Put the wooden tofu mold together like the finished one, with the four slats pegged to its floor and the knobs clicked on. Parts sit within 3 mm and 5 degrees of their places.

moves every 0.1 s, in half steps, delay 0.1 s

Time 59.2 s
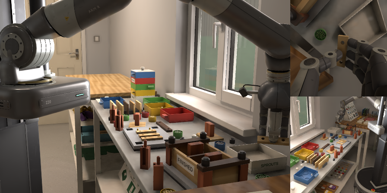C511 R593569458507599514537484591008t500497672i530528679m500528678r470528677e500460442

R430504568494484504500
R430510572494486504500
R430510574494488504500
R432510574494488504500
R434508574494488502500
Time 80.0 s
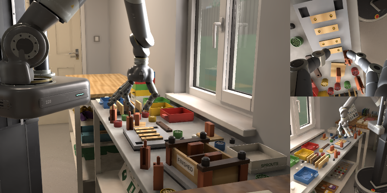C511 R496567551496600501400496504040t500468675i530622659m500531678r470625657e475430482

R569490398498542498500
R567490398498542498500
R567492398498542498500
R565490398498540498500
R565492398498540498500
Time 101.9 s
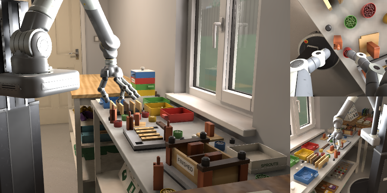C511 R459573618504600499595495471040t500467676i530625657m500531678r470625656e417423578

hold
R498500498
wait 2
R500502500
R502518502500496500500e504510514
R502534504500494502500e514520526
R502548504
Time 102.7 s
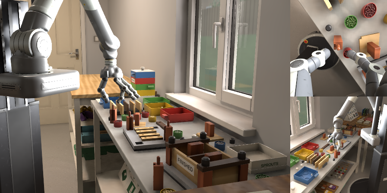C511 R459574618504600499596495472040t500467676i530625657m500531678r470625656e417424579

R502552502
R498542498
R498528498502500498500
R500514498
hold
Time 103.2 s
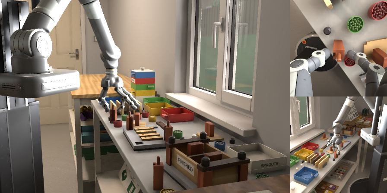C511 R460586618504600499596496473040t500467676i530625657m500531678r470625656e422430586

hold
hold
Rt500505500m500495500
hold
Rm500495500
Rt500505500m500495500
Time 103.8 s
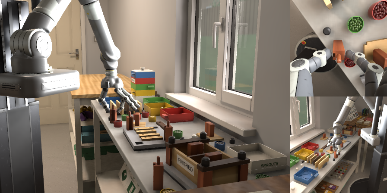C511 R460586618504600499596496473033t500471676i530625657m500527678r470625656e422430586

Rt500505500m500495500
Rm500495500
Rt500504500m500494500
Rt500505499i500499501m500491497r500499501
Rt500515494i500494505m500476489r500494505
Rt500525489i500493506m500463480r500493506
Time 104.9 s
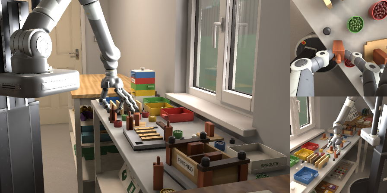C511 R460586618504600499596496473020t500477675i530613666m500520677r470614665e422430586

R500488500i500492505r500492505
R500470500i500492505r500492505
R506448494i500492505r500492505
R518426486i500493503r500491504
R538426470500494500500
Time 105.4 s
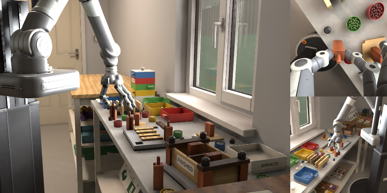C511 R460580618504600499596496473020t500477675i530601674m500520677r470601673e420427582

R562444450498480500500
R582466436498474502500i500498501r500499501
R588482430500474502500
R588490430500476500500
R588490428500476500500
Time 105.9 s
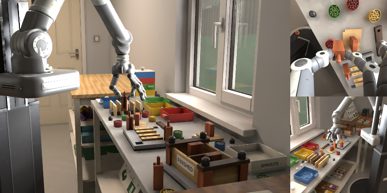C511 R478567604504600500599496490020t500477675i530595676m500520677r470595676e425420568

R588490430500476500500
R588492428500476498500
R586500430500476498500
R584512434498476500500
R566534448498480500500
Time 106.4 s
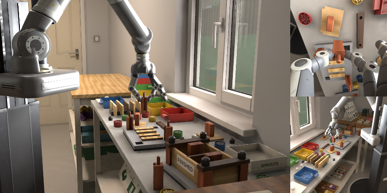C511 R502565585504600501599496513020t500477675i530595676m500520677r470595676e438423558

R540556468
R516560486
R502548498
R498528502
R498510500
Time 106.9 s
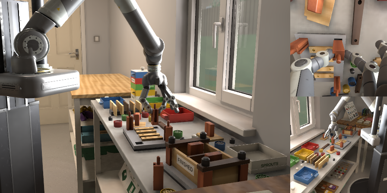C511 R512578577503600501598497522020t500477675i530595676m500520677r470595676e451431557

hold
hold
R500502500
R502504498
R502504498
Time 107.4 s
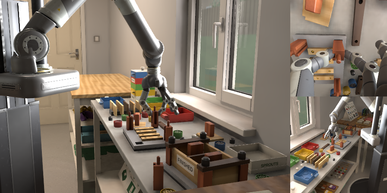C511 R512579577504600501598496522020t500477675i530595676m500520677r470595676e452432557

R502506498
R500510500
R500510500
R500510500
R500510500e504506506
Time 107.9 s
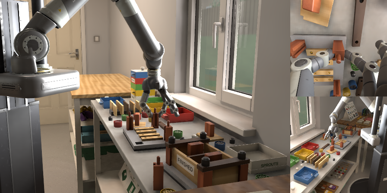C511 R512582577504600500598496522020t500477675i530595676m500520677r470595676e453433558

R500510500e504506506
R500508500e504506502
R500506500e504504502
Re502502502
hold
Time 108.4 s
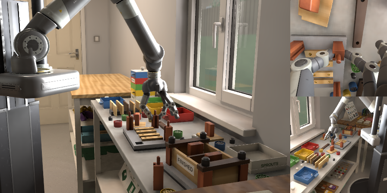C511 R512584577504600501598496522020t500477675i530595676m500520677r470595676e454435559

hold
Rt500514495m500478492
Rt500501500m500499500
Rt500498500m500501500
Rt500497500m500502500
Rt500497499m500502499
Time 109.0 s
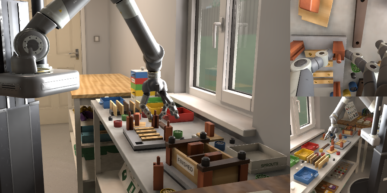C511 R512584577504600501598496522024t500475675i530595676m500523678r470595676e454435559

Rt500492500i500509496m500508500r500509496
Rt500492500i500519490m500508500r500517491
Rt500495501i500519489r500521487
Rt500496501i500514490m500504500r500518487
Ri500510492r500512491
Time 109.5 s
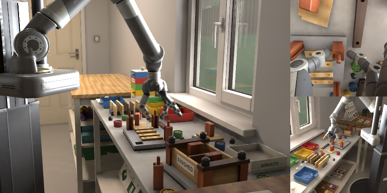C511 R512584577504600501598496522040t500467676i530613667m500531678r470613666e454435559

Rt500498500i500510492r500508493
Rm500501500
Rr500502498
Ri500501499r500503497
Rr500503497
R500490500t500502500m500498500r500504496
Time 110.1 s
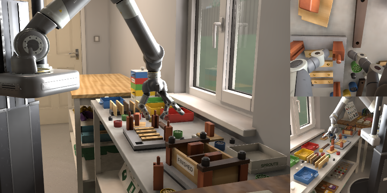C511 R512584577504600501598496522044t500465676i530624657m500533678r470620661e454435559

R500470500t500507499i500499501m500490498r500503497
R498448490t500502499i500502498m500496499r500506495
R498430470t500500501m500501500r500508493
R500432442500512500500t500498500m500504501r500505496
R500458412500536502500i500503497r500502498
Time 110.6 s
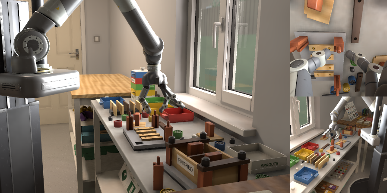C511 R512574574504600501598496522036t500468675i530622659m500528677r470622659e448429555

R499484392502552502500t500499500
R501494382500552500500
R499494378500548500500
R499492380500548500500
R499494376500548502500
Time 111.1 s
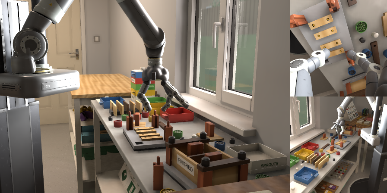C511 R512567545504600500598496480040t500467676i530622659m500530678r470624657e445423544

R497494378498546502500
R497494378498546500500e506502474
R497492378498546500500e510504474
R497492380500546500500e514508470
R497494380500546500500e516510466
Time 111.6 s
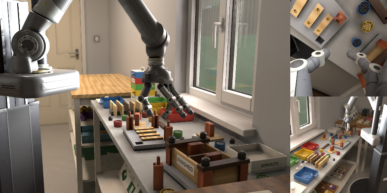C511 R511565512503600498579496439040t500467676i530622659m500530678r470624657e446423535

R497494378498548500500
R497494380498548500500
R497494380498546500500
R495492380498546500500
R495492382500548500500
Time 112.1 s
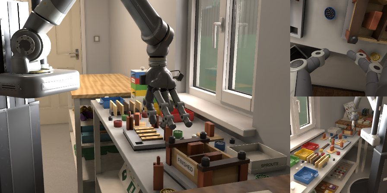C511 R510564478501600497545497411040t500467676i530622659m500530678r470624657e452427525

R495496384500552500500
R495508394498548500500
R496528412498532498500
R498542440498518498500
R498546470
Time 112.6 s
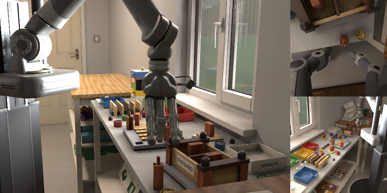C511 R509565449500600497504497400041t500467676i530622659m500530678r470624657e460437513

R500534494
R500516502
hold
R500500500500500500500
hold
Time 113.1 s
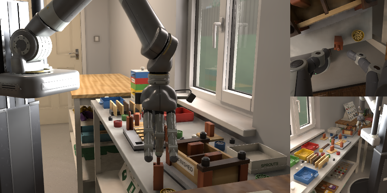C511 R508573445500600496500496400041t500467676i530622659m500531678r470624657e463441509

hold
hold
R500516498
R500536496
R500550496
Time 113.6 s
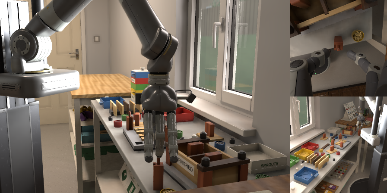C511 R509574445500600496500496400041t500467676i530622659m500531678r470624657e464442509

R500552500500502500500
R500542502
R500528500
R500514498
R500504500
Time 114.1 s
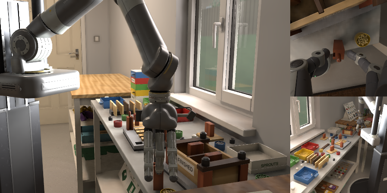C511 R509586444500600496499496400041t500467676i530622659m500531678r470624657e468449506

hold
hold
hold
hold
Rt500505500i500503497m500496500
hold
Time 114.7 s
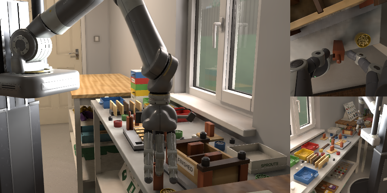C511 R509586444500600496499496400040t500467676i530622659m500530678r470624657e468449506

Rm500496500
Rt500505500i500503497m500496500
Rt500504500m500496500
Rt500504500m500496500
Rt500504500m500496500
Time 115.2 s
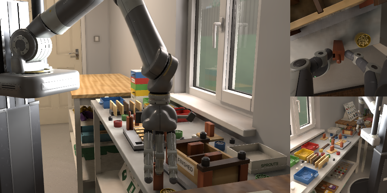C511 R509586444500600496499496400027t500474676i530621660m500524678r470624657e468449506

Rt500504500m500496500
Rt500504499i500503497m500493498
Rt500514495i500500499m500477491r500495504
Rt500524489i500497503m500463481r500493506
Rt500527488i500494505m500461479r500492506
Rt500528488i500494505m500460479r500492506
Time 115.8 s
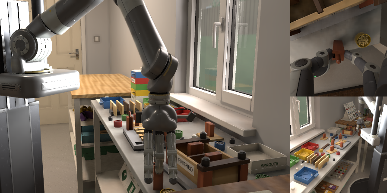C511 R509586444500600496499496400020t500477675i530617663m500520677r470621660e468449506

Rt500527488i500493505r500492506
Ri500495504r500492505
Ri500496503r500492505
Rr500492505
R500488500r500492505
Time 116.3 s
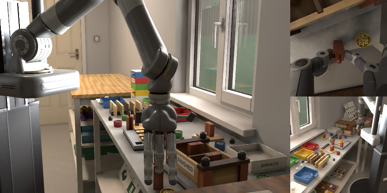C511 R509586444500600496499496400020t500478675i530610669m500521677r470608669e468449506

R500468502r500492505
R496450520500508500500
R490442546500520500500
R486450576500536500500
R479468602500552502500e486466596
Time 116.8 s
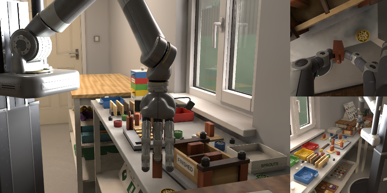C511 R508577449500600496492496400020t500478675i530608670m500521677r470599675e465442512

R477484618500558502500
R477488624500560502500
R477486624500560502500
R477486624500560502500
R477488624500558502500
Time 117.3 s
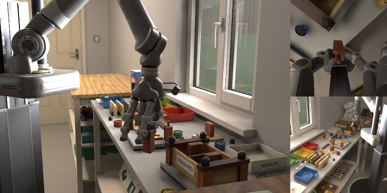C511 R502571480498600496442496418020t500478675i530608670m500521677r470598675e458433538

R477488622500556502500
R479490618502560502500
R479494616502566502500
R483510600500556502500
R490538570500528500500
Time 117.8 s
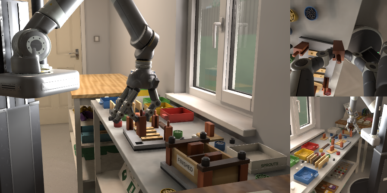C511 R496568513496600498407495464020t500478675i530608670m500520677r470598675e447431564

R496556538
R498550514
R498532502
R500514500
hold
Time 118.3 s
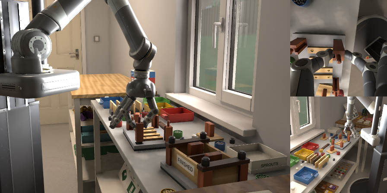C511 R494579524495600499403495476020t500478675i530608670m500520677r470598675e449437571

hold
hold
R498500498
R498504498
R500506500500502502500
R500508500
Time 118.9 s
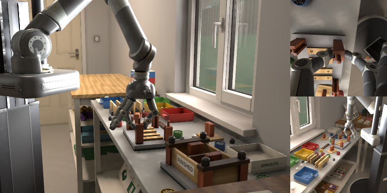C511 R494580524496600499403495476020t500478675i530608670m500520677r470598675e450437570

R500510500
R500510500
R500510500
R500510500
R500510500
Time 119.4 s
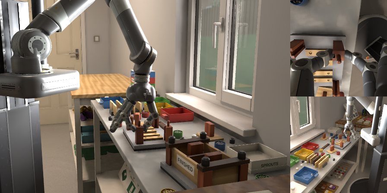C511 R494582524495600499403495477020t500478675i530608670m500520677r470598675e452439571

R500510500
hold
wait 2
Rt500515494m500476490
Rt500501500m500497500
Rt500499500m500501500
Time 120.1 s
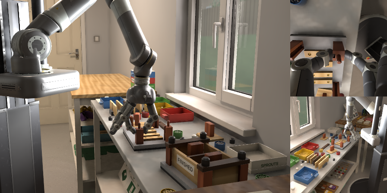C511 R494584524495600499403495476020t500477675i530608670m500521677r470598675e453440571

Rt500498500m500502500
Rt500497500m500503500
Rt500493500i500504497m500507500r500506497
Rt500491500i500508494m500507500r500515491
Rt500494500i500510492r500515491
Ri500508494r500513491
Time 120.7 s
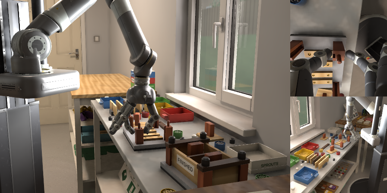C511 R494584524495600499403495476035t500470675i530610669m500529678r470604672e453440571

Ri500507495r500510492
Ri500512490r500505496
Ri500509492r500506495
R500494498i500506494
R500482498r500505496
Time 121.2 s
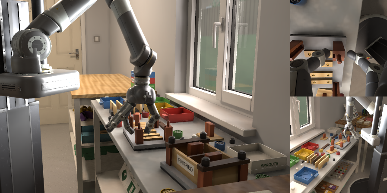C511 R494584524495600499403495476040t500467675i530621661m500531678r470617664e453440571

R498466500r500505496
R498452502r500505496
R500450502r500504497
R500462500
R500476498
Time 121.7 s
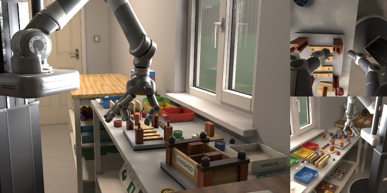C511 R494574524495600499403495476040t500467675i530624657m500531678r470623658e447434571

hold
R500498500
R500500500
hold
Rt500497501i500499501m500502501r500500499
Rt500484505i500492507m500515504r500493506
